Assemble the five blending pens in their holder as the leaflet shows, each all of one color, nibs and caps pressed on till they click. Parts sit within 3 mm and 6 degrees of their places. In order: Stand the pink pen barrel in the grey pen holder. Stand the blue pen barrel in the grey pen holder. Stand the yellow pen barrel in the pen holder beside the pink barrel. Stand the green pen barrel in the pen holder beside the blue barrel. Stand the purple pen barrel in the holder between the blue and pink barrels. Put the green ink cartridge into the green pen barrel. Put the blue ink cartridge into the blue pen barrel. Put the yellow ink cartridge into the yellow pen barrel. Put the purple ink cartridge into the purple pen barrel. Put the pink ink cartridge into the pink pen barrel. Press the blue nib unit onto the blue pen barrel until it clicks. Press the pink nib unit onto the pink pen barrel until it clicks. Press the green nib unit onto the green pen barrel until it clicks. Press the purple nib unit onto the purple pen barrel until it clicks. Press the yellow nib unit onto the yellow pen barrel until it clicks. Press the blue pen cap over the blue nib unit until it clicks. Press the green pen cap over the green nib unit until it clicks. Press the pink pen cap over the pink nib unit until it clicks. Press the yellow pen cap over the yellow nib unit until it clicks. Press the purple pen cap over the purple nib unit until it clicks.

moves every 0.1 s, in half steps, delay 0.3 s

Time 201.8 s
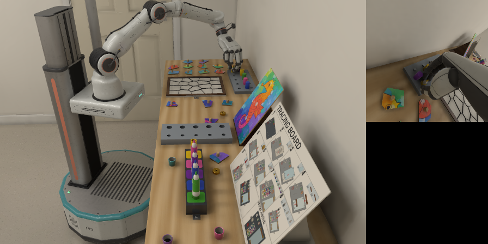C531 R566679699503600496551495414023t521544676i534589678m509588678r486557594l469556584e460591671

Rt500504500i500495500m500495500
Rt500504500i500495500m500495500
Rt500504500i500495500m500500499
Rt500499500m500501499
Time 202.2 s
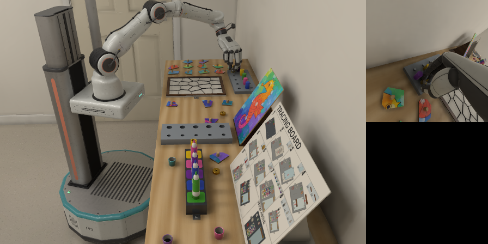C531 R566680699503600496551495414013t521548676i534583678m509582678r486557594l469556584e460591671

Rt500503499i499498499m500497499r500500499
Rt501507498i499497498m500494499r500500496l501500497
R498490499t501509497i499497498l501501496
R497476501i499496498m500494497r500500496
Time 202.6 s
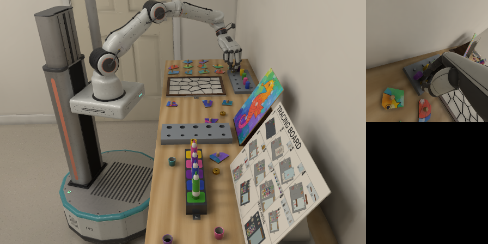C531 R566679699503600496551495414008t521551677i534579679m509581678r486557594l469556584e460591671

R497452498t501509497i499495498r500500496l501501496
R495424490t500505499i499497499m500495498r500500496
R490408470r500500496l500501497
R482402449500496500500r499501496l500501497
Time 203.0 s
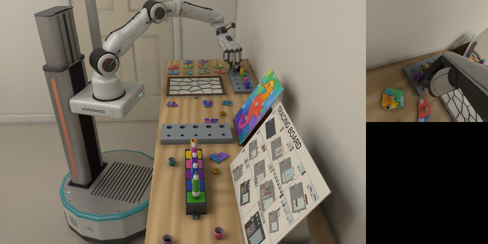C531 R566678699503600496551495414006t521552676i534579678m509580679r486557590l470557581e460591671

R476414426500492500500t501506498r499501496l500501497
R471426407498490499500t501507498i499496499m499495497r500501496l500501497
R466448396497488501500t501508498r500501497l500501497
R463464390497486501500m499494497r500502498
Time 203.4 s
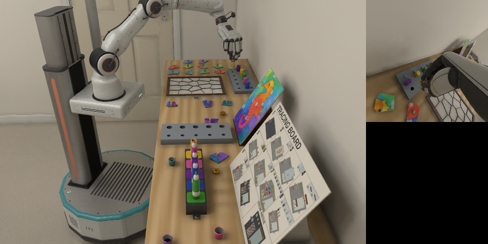C531 R565660693503600496552495415006t521552676i534579678m509580679r486557585l470558577e455582666

R464474383497484501500
R463482385498484499500i499495498r499502499l500500499
R464490383498482499500r499502499
R463494382497482501500
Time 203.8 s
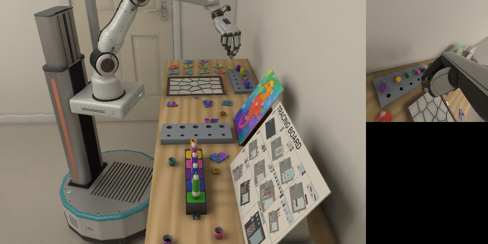C531 R558648671504600496560495420006t521552676i534579678m509580678r486558581l469559573e441565651

R462496384497482501500
R461496381497480498500
R463496382497480498500
R463496382498478499500t500509497i499496499m500496498
